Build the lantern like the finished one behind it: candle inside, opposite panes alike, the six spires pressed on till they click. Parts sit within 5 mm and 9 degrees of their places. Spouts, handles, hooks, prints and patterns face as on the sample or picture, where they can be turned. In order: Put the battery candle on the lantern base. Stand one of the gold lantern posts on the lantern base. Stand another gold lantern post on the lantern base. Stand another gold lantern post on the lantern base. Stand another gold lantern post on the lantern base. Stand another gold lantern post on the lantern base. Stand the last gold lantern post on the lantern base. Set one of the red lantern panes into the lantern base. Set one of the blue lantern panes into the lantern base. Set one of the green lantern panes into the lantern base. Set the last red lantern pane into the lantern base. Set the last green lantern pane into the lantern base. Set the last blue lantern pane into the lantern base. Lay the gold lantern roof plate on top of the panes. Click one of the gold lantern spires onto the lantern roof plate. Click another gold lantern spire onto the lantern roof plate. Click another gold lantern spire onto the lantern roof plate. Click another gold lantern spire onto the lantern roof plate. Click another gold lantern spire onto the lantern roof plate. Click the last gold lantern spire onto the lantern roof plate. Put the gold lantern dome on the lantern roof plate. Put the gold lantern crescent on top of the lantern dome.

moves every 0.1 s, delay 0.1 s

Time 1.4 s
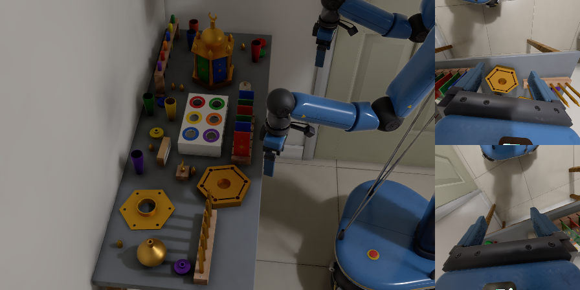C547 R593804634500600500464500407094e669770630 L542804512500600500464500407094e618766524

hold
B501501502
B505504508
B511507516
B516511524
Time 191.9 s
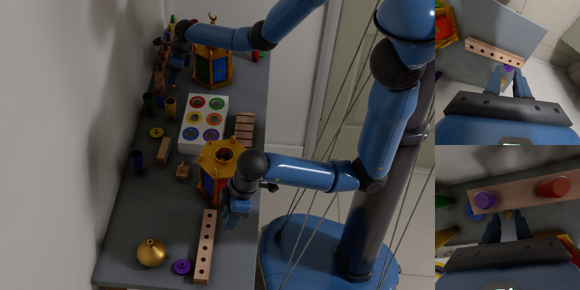C547 R458840647475597502510500600031e538760606 L508808462476597496510498401027e598773475

R500510500
R499516500
R499520500
R500516500
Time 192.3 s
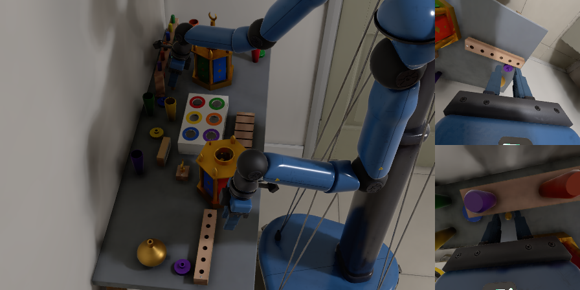C547 R458845647475597502510500599031e536759607 L508808462476597496510498401027e598773475

R500510500
R500504500
R501501500
hold
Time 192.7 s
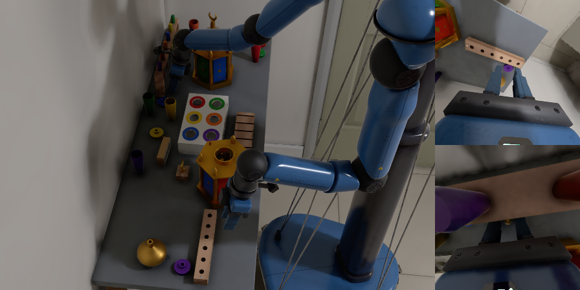C547 R458850647475597502510500600031e534756609 L508808462476597496510498401027e598773475

R500499500500500501469
hold
hold
hold
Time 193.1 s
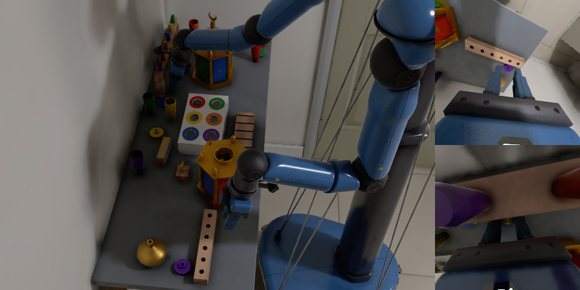C547 R458850647474596502510500600031e534757609 L508808462476597496510498401027e598773475

hold
hold
hold
hold
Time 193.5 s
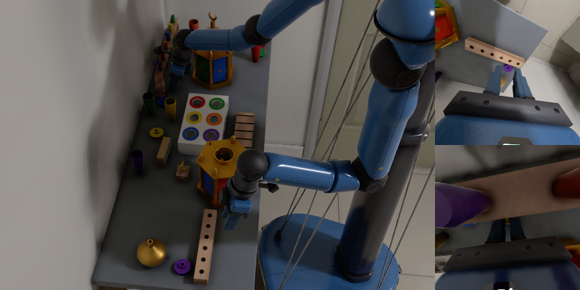C547 R458850647474596502510500600015e534757609 L508808462476597496510498401027e598773475

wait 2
R500495500
R501489499
R503485495501499499500
R506482490501497498500
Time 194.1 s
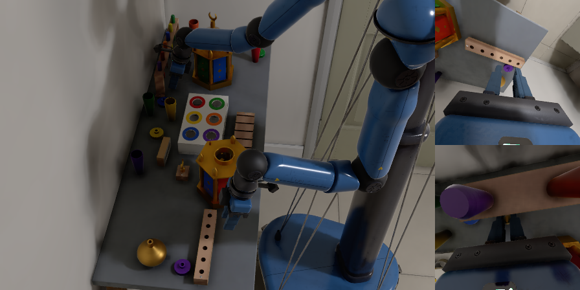C547 R458847647474597503510500600015e536758608 L508808462476597496510498401027e598773475

R512480482501494497500
R517480473501491496500
R521482465501488495500
R523483459501486495500
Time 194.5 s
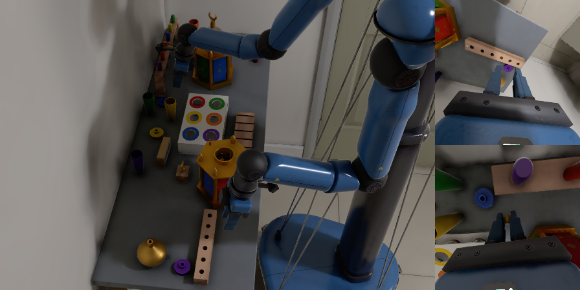C547 R465837635479598502496497600015e547766598 L508808462476597496510498401027e598773475

R521483456500484496500
R518483456500482496500
R514483458499482497500
R510483460498482499500
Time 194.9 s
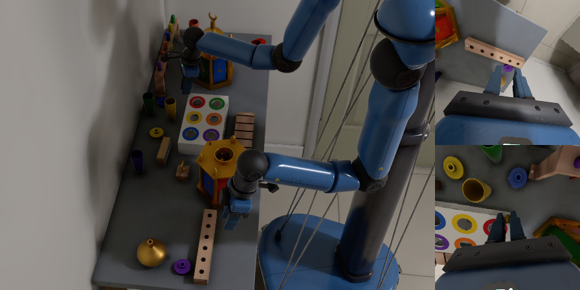C547 R473829617485599498471497596015e557770589 L508808462476597496510498401027e598773475

R509484460498482499500
R510485459498482499500
R512485459498482499500
R513486459498482499500
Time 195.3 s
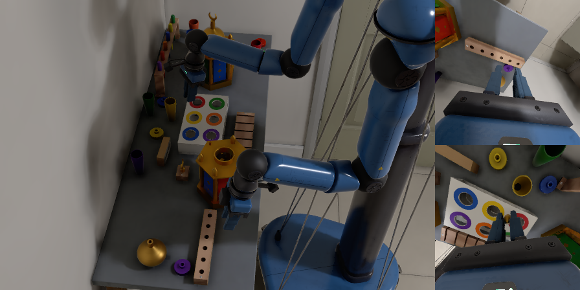C547 R478822599487599492446500584015e563772585 L508808462476597496510498401027e598773475

R513486459498482499500
R513486459498482500500
R511485459498482500500
R511486459498482500500
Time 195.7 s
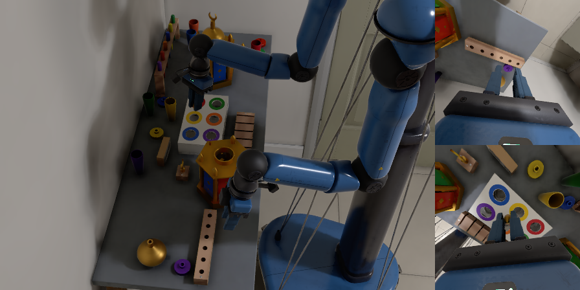C547 R483817583490599487427501569015e567772583 L508808462476597496510498401027e598773475

R511486460497482501500
R512486460497483501500
R512486459497483501500
R512487459497482501500
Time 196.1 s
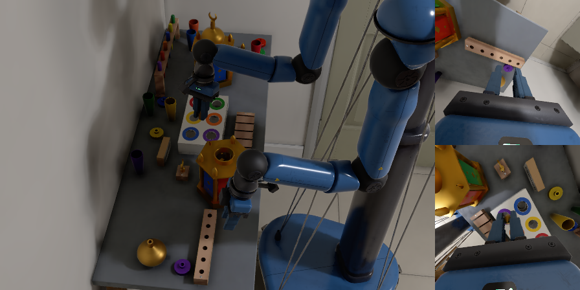C547 R489810562493598481410502544015e570773581 L508808462476597496510498401027e598773475

R512487460497482501500
R511487462497484502500
R509490466497486502500
R508494472497488501500
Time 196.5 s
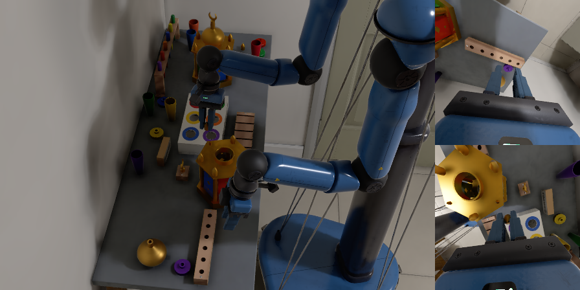C547 R493805546496597476402501520015e569773579 L508808462476597496510498401027e598773475

R506500480498491501500
R504506487499494501500
R502509493
R501509498
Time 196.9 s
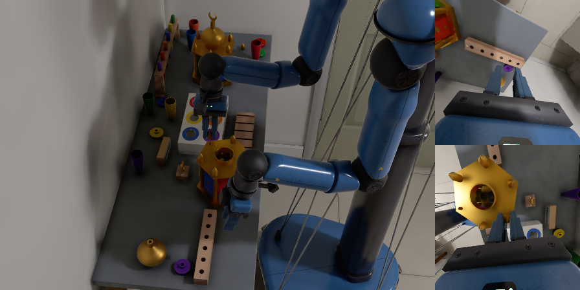C547 R495806539497597474401500510015e569773579 L508808462476597496510498401027e598773475

hold
R500501501
hold
R500500500
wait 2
R500501500
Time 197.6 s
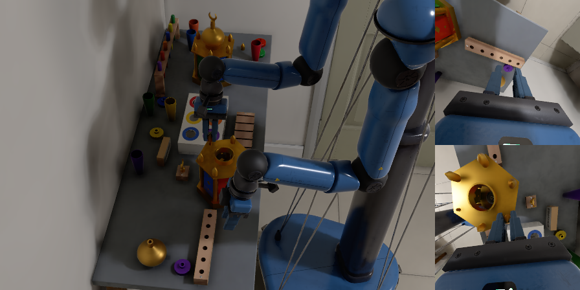C547 R495808539497597474401500510015e570773579 L508808462476597496510498401027e598773475

R500503500
R500506500
R500508500
R500508500
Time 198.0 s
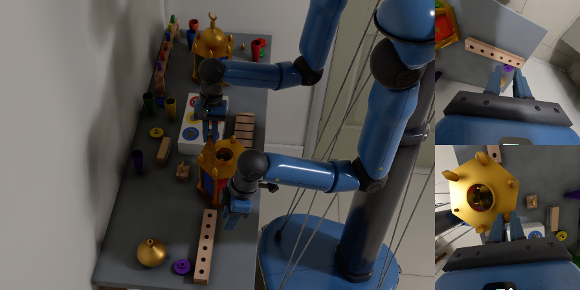C547 R495811539497597474401500510015e571773579 L508808462476597496510498401027e598773475

R500508501
R500507501
R501507501
R501510501
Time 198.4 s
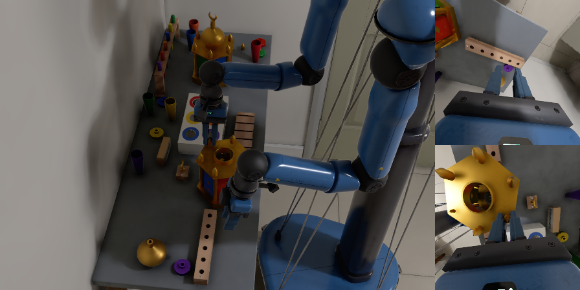C547 R495812539497596474401499510015e571773579 L508808462476597496510498401027e598773475

R501512501
hold
hold
hold
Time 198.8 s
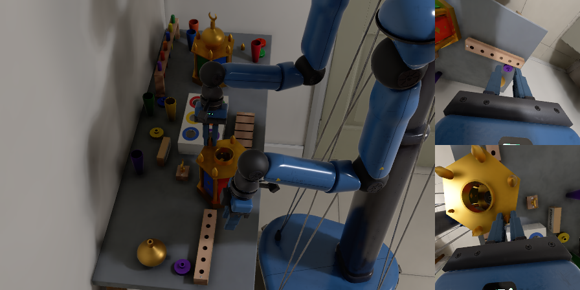C547 R495813539496596473401499510015e571773579 L508808462476597496510498401027e598773475

hold
R501505500
R500501500501500499512
R500501499
hold
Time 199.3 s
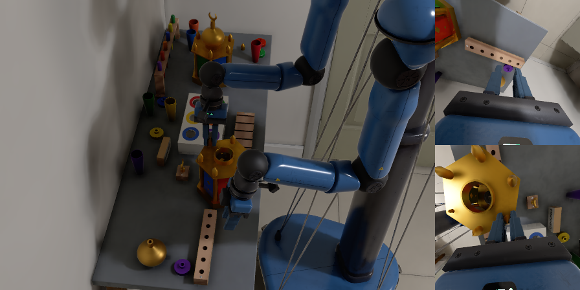C547 R495813539497597474401500510015e571773579 L508808462476597496510498401027e598773475

hold
hold
hold
hold
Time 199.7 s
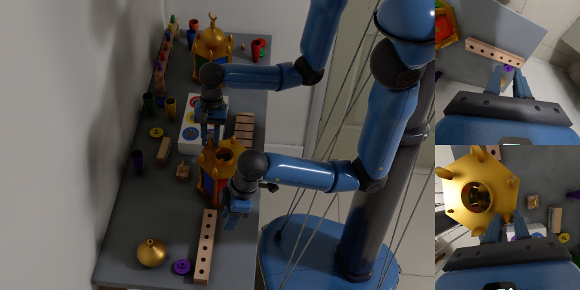C547 R495813539497597474401500510027e571773579 L508808462476597496510498401027e598773475

hold
R500493500
R500486500
R500479500
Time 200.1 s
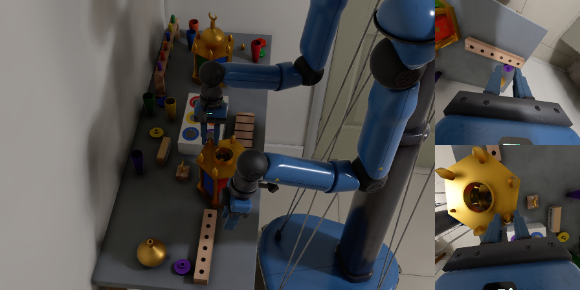C547 R495811539497597474401500510027e571773579 L508808462476597496510498401027e598773475

R501477502
R502482509500499500500
R505490519501498500500
R509498533502498500500
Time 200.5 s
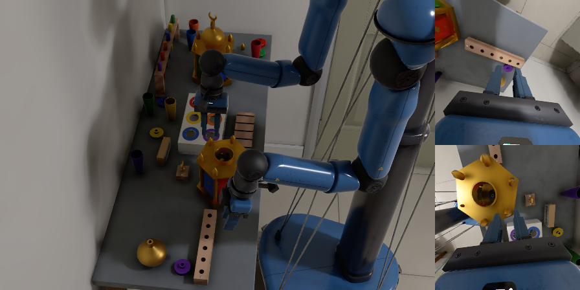C547 R496803543497597475400500509027e570773579 L508808462476597496510498401027e598773475

R511504544503497501500
R513507550504497501500
R514509552504497500504
R514510553504496500500
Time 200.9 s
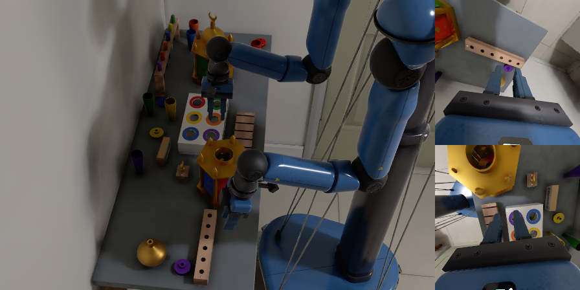C547 R501805561497598479400498505027e577773581 L508808462476597496510498401027e598773475

R514510553505496501500
R514510553505497501500
R513510553505497500500
R513510553505496500500
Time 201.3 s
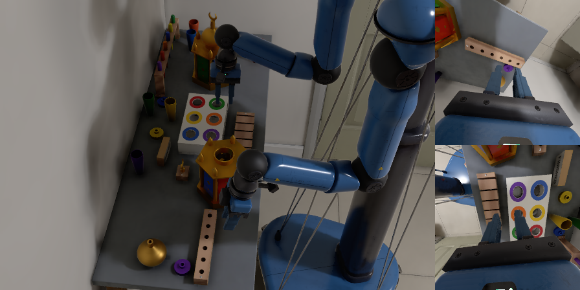C547 R508810588498599485400497499031e585773580 L508808462476597496510498401027e598773475

R513510554505496500500
R513510554505496500500
R513510554505496501500
R513510554505497501500
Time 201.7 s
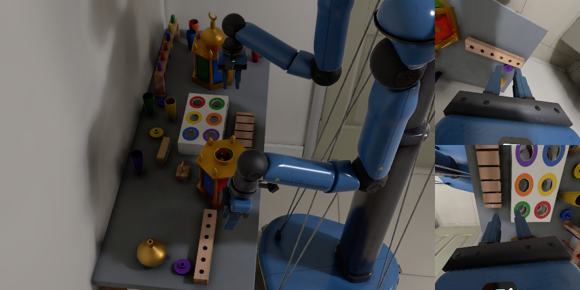C547 R514814611497599490400497493031e584773578 L508808462476597496510498401027e598773475

R513510554505497500500
R514510554505496500500
R514509554505496500500
R514509554505497500500
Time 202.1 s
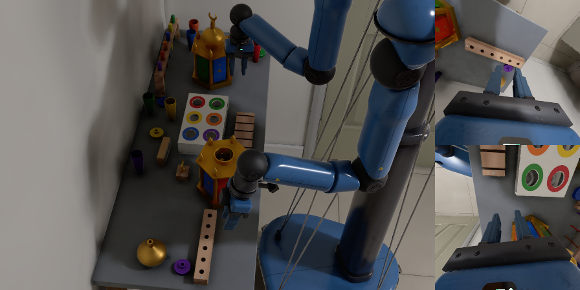C547 R520818632497600495401497488031e580773580 L508808462476597496510498401027e598773475

R513508555505497500500
R512507555505496500500
R511505555505496500500
R509504555505496500500
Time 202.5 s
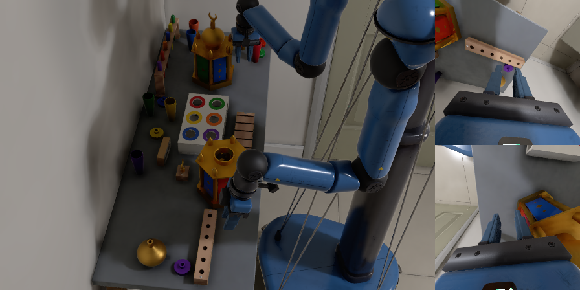C547 R525821655497600501402497483031e574773588 L508808462476597496510498401027e598773475

R506503556505496500500
R504503557505496500500
R502505557506496500500
R499509556506497500500
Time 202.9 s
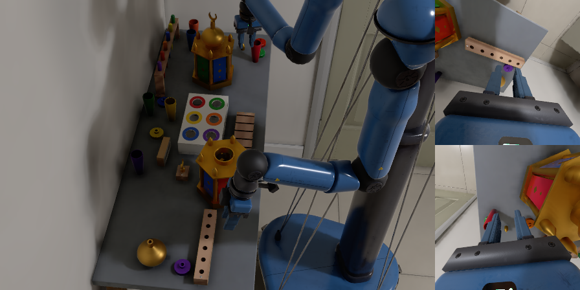C547 R528824683496600509403498476031e566769606 L508808462476597496510498401027e598773475

R498513554505497501500
R497519550505497501500
R497524543504497500500
R497525530503498500500
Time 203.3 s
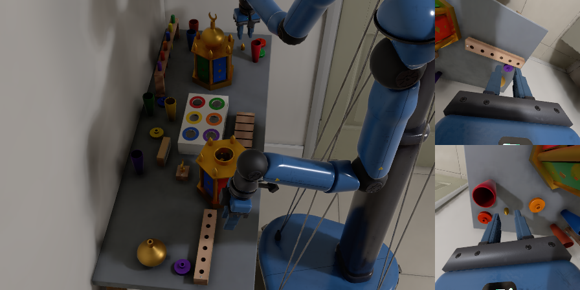C547 R528831702495599514404499472031e562764619 L508808462476597496510498401027e598773475

R497523519503499500500
R498518509502500500500
R499511503
R500505501
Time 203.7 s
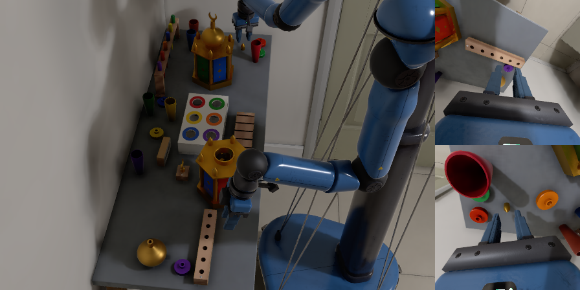C547 R527840709495599516404500471031e559757629 L508808462476597496510498401027e598773475

hold
hold
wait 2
R500505499
R500511499
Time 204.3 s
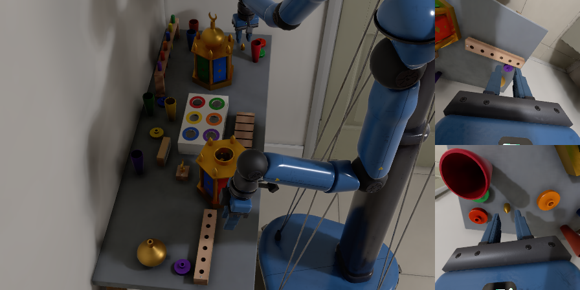C547 R527841709495599516404500471031e559757629 L508808462476597496510498401027e598773475

R500517500
R500520501
R500516501
R500509500
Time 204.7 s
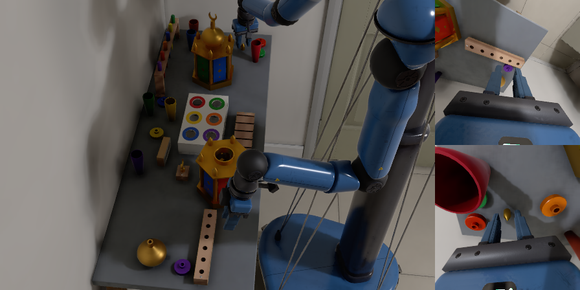C547 R527849709495599516404500471031e557753635 L508808462476597496510498401027e598773475

R500504499
hold
hold
R501500500500500500469
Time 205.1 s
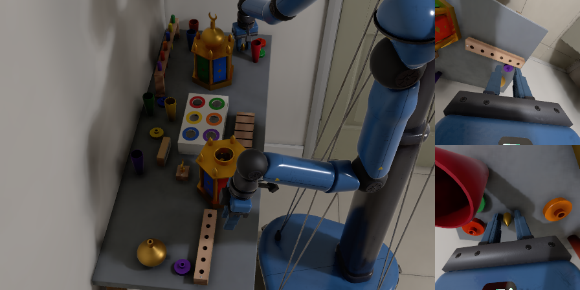C547 R527850709495599517404500471031e556752635 L508808462476597496510498401027e598773475

hold
hold
hold
R500499500
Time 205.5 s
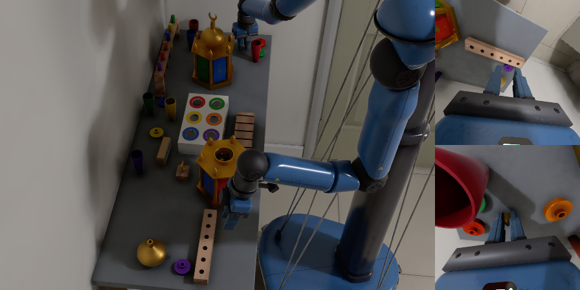C547 R527850709495599516404500471016e556752636 L508808462476597496510498401027e598773475

hold
hold
hold
R500494500
R499486498
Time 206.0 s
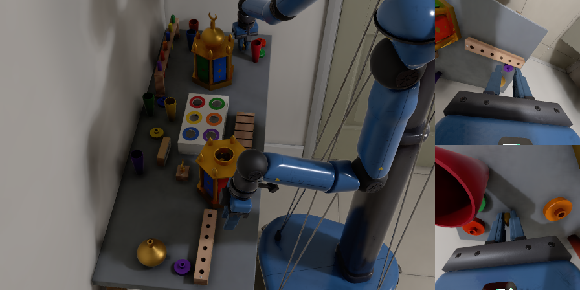C547 R527849709495599516404500471015e557753634 L508808462476597496510498401027e598773475

R498478491500498501500
R498472483499496501500
R498469472499495502500
R496469463499493502500
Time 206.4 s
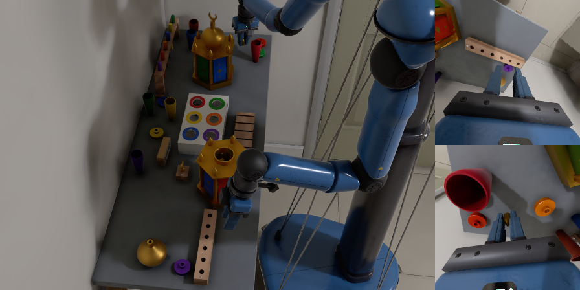C547 R527839704493599516405499468015e560760626 L508808462476597496510498401027e598773475

R496472456499491502500
R497474452499491502500
R499477450500491501500
R500479449500491500500
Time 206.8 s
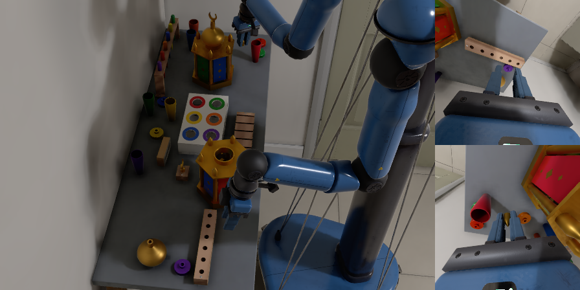C547 R525826682488598514411496455015e568770602 L508808462476597496510498401027e598773475

R500482447500490499500
R500484447500490499500
R498484447500490498500
R495484447499490497500
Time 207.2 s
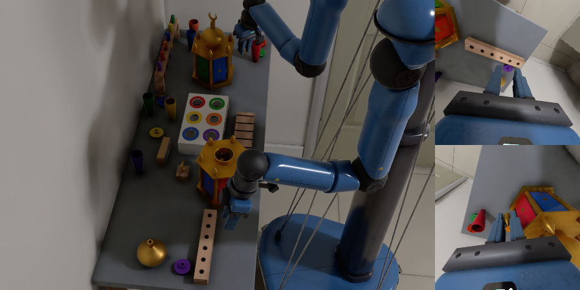C547 R525819661488598514417498444015e574773589 L508808462476597496510498401027e598773475

R491485447499490496500
R488485448499490496500
R486485448498490496500
R486485448497490496500
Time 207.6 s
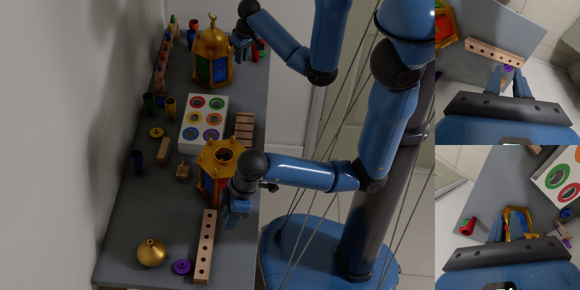C547 R520811635492599511428502431015e583773578 L508808462476597496510498401027e598773475

R489486447497489496500
R492487447497489497500
R496489446497489498500
R500490445497489499500
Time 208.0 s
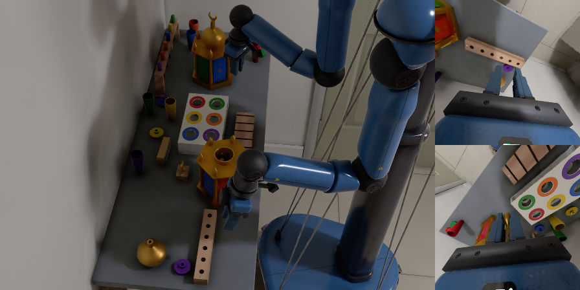C547 R517806615496600508439503421015e587773577 L508808462476597496510498401027e598773475

R504492444498489500500
R506495444498489501500
R507497445498489502500
R507497445498489503500
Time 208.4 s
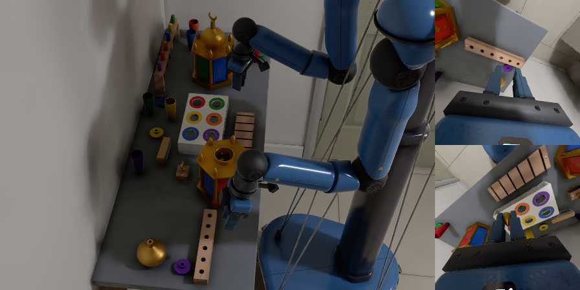C547 R519802588493600505454501411015e598771580 L508808462476597496510498401027e598773475

R507499444499490503500
R506500444499490502500
R505501444499490502500
R504501444499490503500
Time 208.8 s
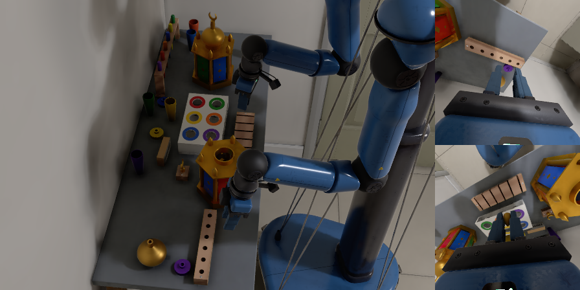C547 R522802564489599504468500405015e598770590 L508808462476597496510498401027e598773475

R503501444500490503500
R503502443500490502500
R502503447500491501500
R501504452500492501500
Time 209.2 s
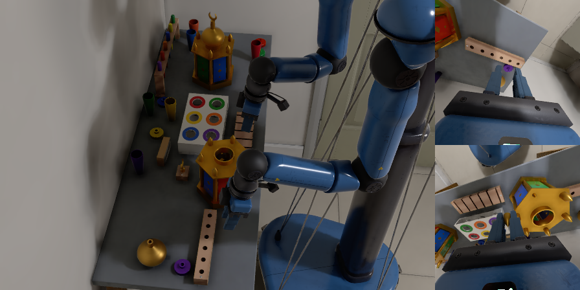C547 R523802543485599503481500402015e590772591 L508808462476597496510498401027e598773475

R500508462500493501500
R500511473500495501500
R500512485
R500510495
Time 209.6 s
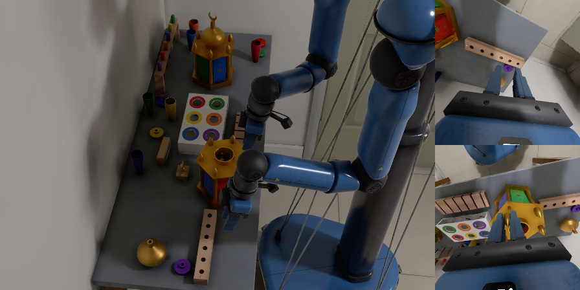C547 R523806528483599502490501401015e582773586 L508808462476597496510498401027e598773475

R500507500
hold
hold
hold
hold
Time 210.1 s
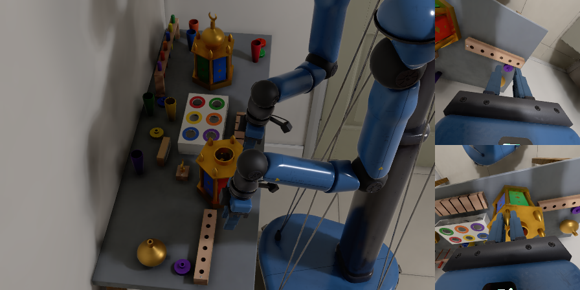C547 R523808528483599502490500401015e582773586 L508808462476597496510498401027e598773475

R500501500
R501503500
R501506500
R500508500
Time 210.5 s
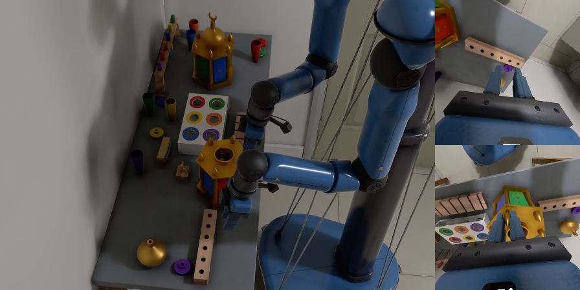C547 R523809528483599502490500401015e582773586 L508808462476597496510498401027e598773475

R500508500
R500507500
R500507500
R500506500
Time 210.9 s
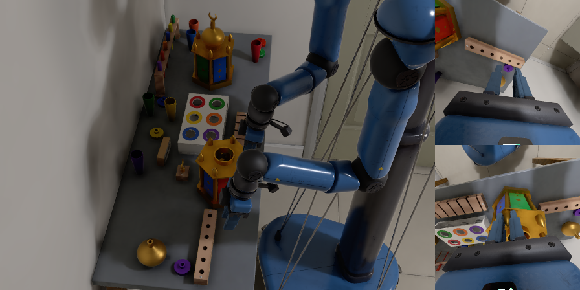C547 R523813528483599502490500401015e583773587 L508808462476597496510498401027e598773475

R501508501
R501510502
R500510502
hold
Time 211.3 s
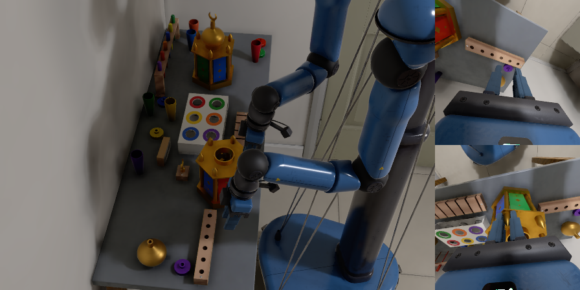C547 R523813528482598502490500401015e583773587 L508808462476597496510498401027e598773475

hold
R500505501
R500501501500500499512
R500500500
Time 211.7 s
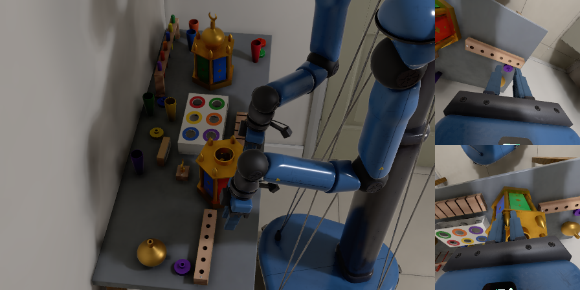C547 R523813528482598502490500401015e583773587 L508808462476597496510498401027e598773475

hold
hold
hold
hold
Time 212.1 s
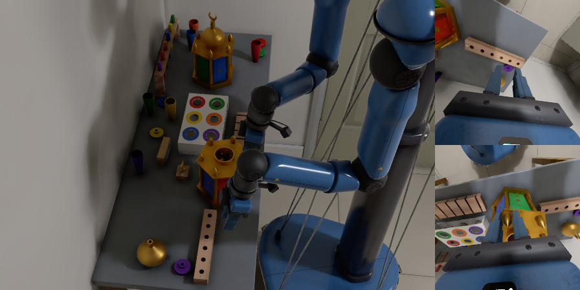C547 R523813528483599502490500401027e583773587 L508808462476597496510498401027e598773475

hold
hold
R500494500 L495501500
R500486500 L488503500500500501507
